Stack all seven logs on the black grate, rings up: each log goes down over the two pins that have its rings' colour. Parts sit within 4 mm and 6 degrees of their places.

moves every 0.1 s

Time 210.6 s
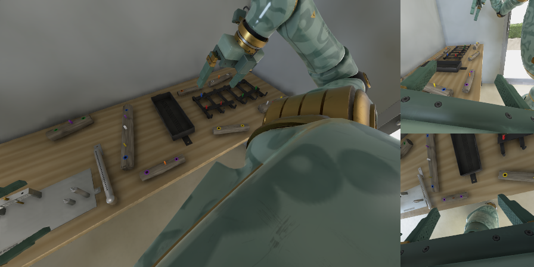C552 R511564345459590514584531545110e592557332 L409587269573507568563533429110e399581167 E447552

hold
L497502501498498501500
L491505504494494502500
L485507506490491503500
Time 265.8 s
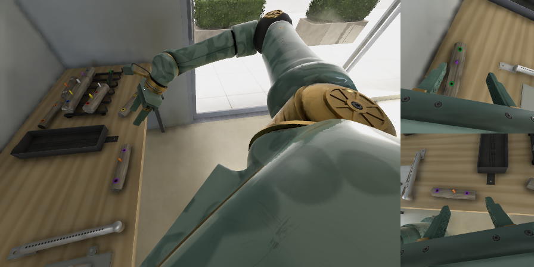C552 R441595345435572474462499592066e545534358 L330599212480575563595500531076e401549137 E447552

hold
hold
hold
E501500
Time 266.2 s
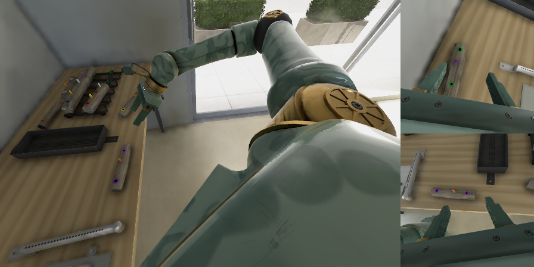C552 R441595345435572474462500592066e545534357 L330599212480575563595500531076e401549137 E447552

E513498
E538494
E571490
E605485
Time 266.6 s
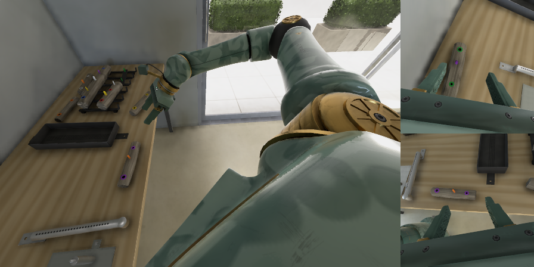C551 R455596351433572482473500596066e560535351 L329599232488575565598500519076e390550149 E454551

E632481
E650478
E656477
E651478
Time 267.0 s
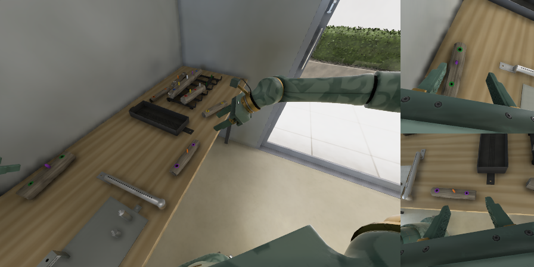C546 R527597355434572522530500595066e615536297 L357601324525575561592500462076e363551222 E487546

E635481
E609485
E574489
hold
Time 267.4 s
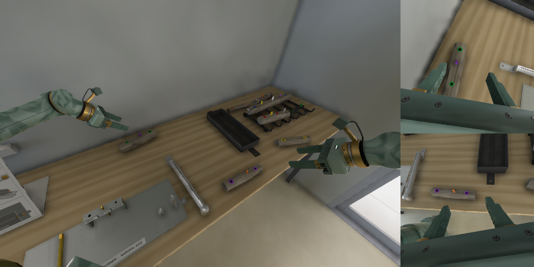C542 R584599325452572551573500569066e632538232 L420602381552575541563500422076e375553288 E516542

hold
hold
hold
hold
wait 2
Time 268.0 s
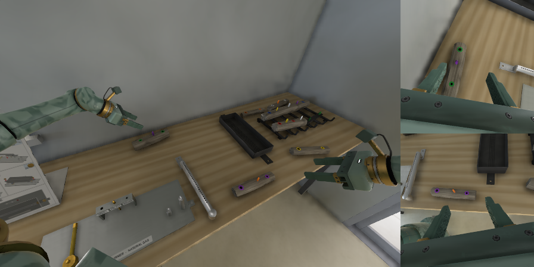C542 R589599319456572554577500564066e632538224 L429602385554575538558500418076e379553295 E520541

L498510503500501500500
L497521506501502500500
L497532506
L499537504
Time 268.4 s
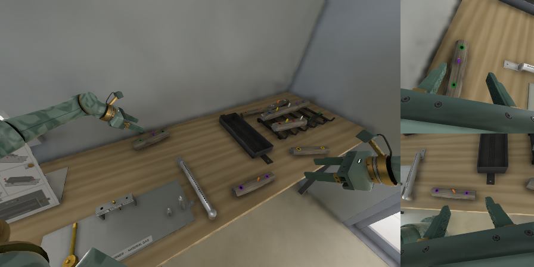C542 R589599319456572554577500564066e632538223 L428610387555575538556500417076e381556297 E520541

L500533501500500500500
L500525500
L499513500
hold
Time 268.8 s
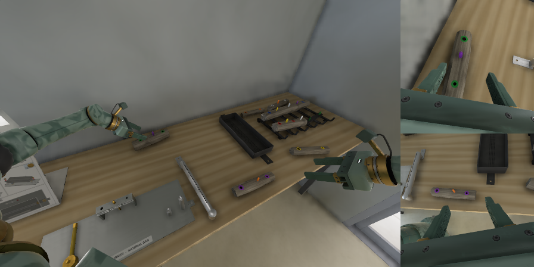C542 R589599319456572554577500564066e632538223 L428621387555575537556500417076e384561298 E520541

hold
L500499499
L501499501
L507500510
L514503519
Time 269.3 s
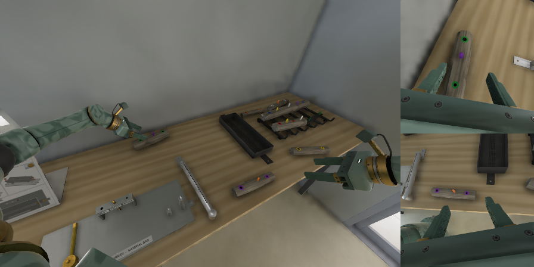C542 R589599319456572554577500564066e632538224 L428621388555575537556500417076e385562300 E520541

L517512524
L516521522
L510527514
L504529506
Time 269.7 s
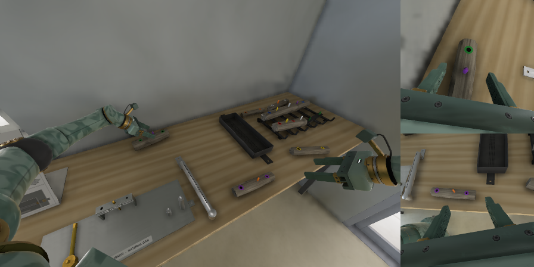C542 R589599319456572554577500564066e632538223 L435629397555575537556500417076e396568307 E520541

L500526501
L500522500
L499517500
L500512500
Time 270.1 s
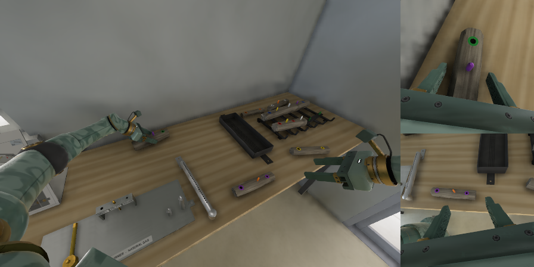C542 R589599319456572554577500564066e632538223 L435638398555574537556500417076e402573309 E520541

L500507499
hold
hold
L499499500500499500460
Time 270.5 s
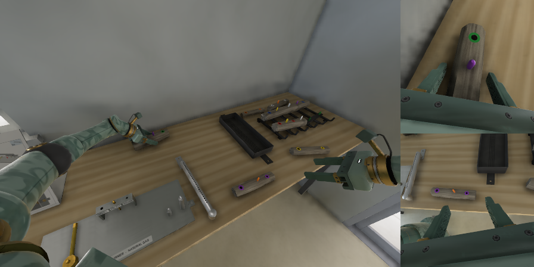C542 R589599319456572554577500564066e632538224 L435640398555575537556500417076e403574309 E520541

L499499500500500500460
L500499500500500500460
L500499499500500500490
L500499499500500500490
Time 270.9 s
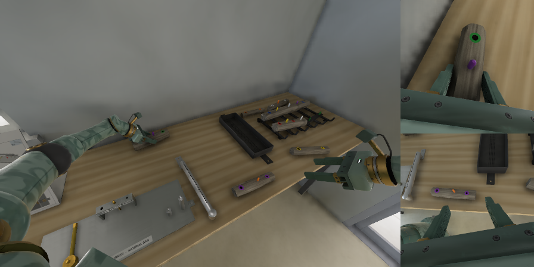C542 R589599319456572554577500564066e632538223 L435640398555575538556500417051e403574309 E520541

L500499500500500500490
hold
hold
hold
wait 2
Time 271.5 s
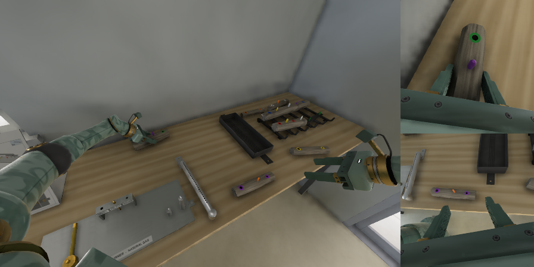C542 R589599319456572554577500564066e632538223 L435640398555575538556500417051e403574309 E520541

L501484498
L502468497
L501451495
L503443494
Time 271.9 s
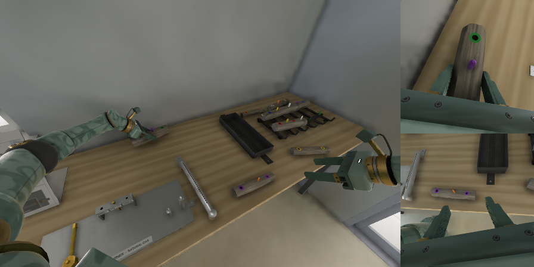C542 R589599319456572554577500564066e632538223 L436633397555575537557500418051e396569307 E520541

L507442494
L514444496500498500500
L525452498500496500500
L537460499501494499500
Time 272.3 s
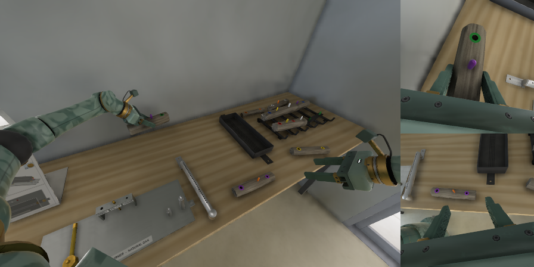C542 R589599319456572554577500564066e632538223 L440611395553575539559500419051e390559305 E520541

L546475499501492499500
L548485498500491499500
L542493497500492499500
L532496496500494500500
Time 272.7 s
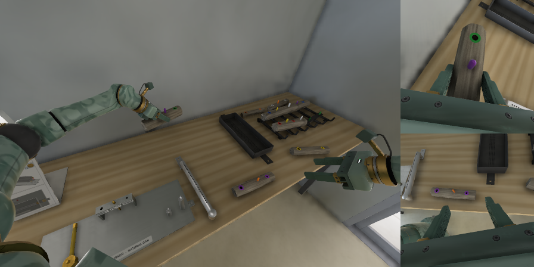C542 R589599319456572554577500564066e632538223 L458602395549575545568500426051e394559309 E520541

L517497497500496500500
hold
hold
hold
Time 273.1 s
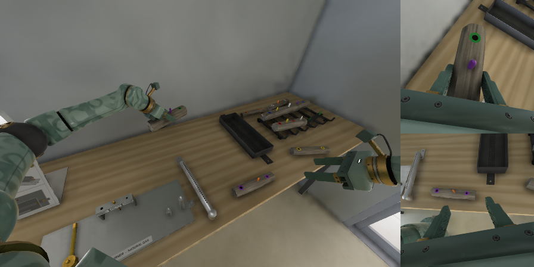C542 R589599319456572554577500564066e632538223 L464602394546575547571500430051e396559310 E520541

hold
B501499499
B504496499
B507493498
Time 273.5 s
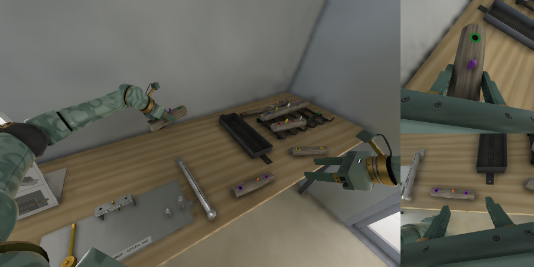C542 R589599319456572554577499564066e632538223 L464602394547575547571500430051e396559310 E520541

B511490497
B513488496
B516485495
B518483495
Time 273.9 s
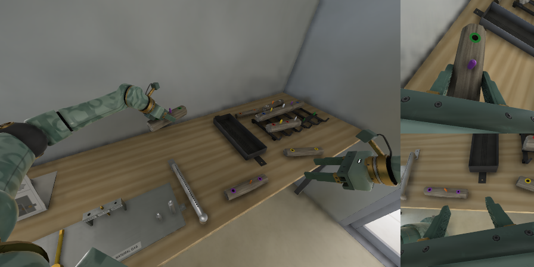C542 R589599319456572554577499564066e631538223 L464602394547575547571500430051e395559309 E520541

B520480494
B522478493
B524477492
B526476492
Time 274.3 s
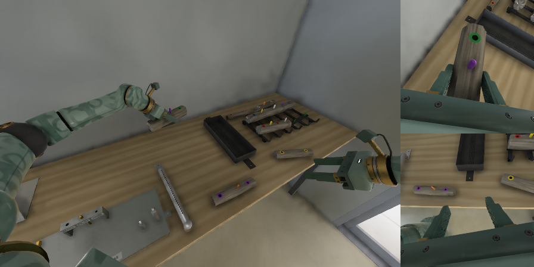C542 R589599319456572554577500564066e631538223 L464602394546575547571500430051e394559309 E520541

B527474492
B528473492
B528473492
B528473491
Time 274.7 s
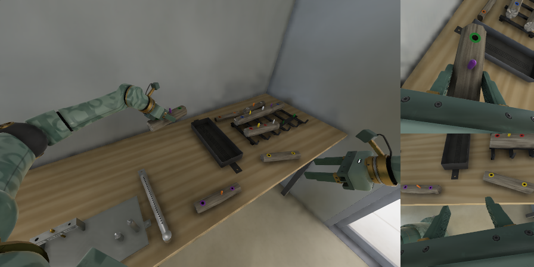C542 R589599319456572554577500564066e630538223 L464602394546575547571500430051e393559309 E520541

B528473491
B528474492
B527475492
B526475492
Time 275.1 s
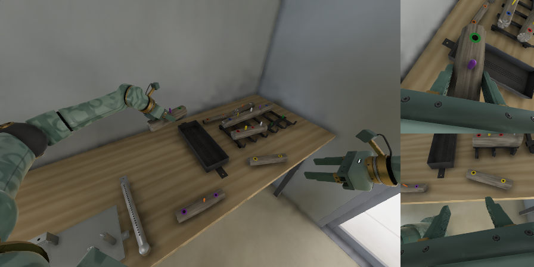C542 R589599319456572554577500564066e630538223 L464602394546575547571500430051e394559309 E520541

B524476493
B522478494
B520481494
B519483494
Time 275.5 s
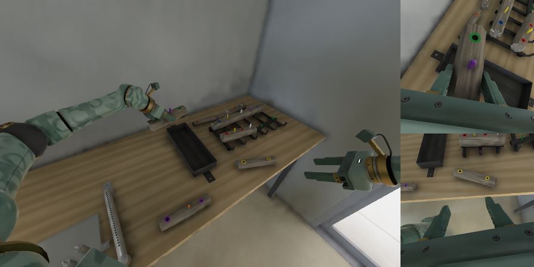C542 R589599319456572554577500564066e631538223 L464602394546575547571500430051e394559309 E520541

B516485495
B513488496
B510490497
L499497498501500499500 B507493498
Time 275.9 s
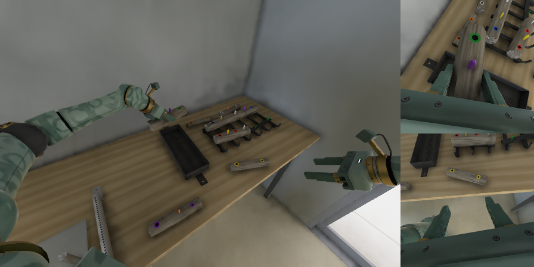C542 R589599319456572554577500564066e632538223 L464602394546575547571500430051e395559310 E520541

B504496499
B502499499
B502498499
B505496499
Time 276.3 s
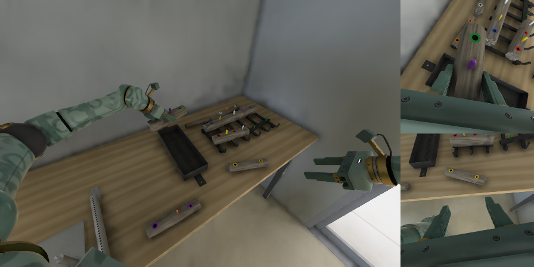C542 R589599319456572554577499564066e632538223 L464602394547574547571500430051e396559310 E520541

L500498499 B508494498
B510492497
B513490496
B516488496
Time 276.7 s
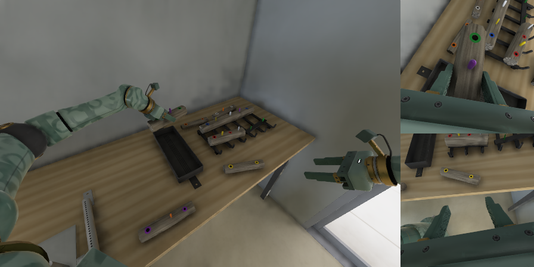C542 R589599319456572554577499564066e632538223 L464602394547574547571500430051e395559309 E520541

B518487495
B520485495
B522483494
B523481494
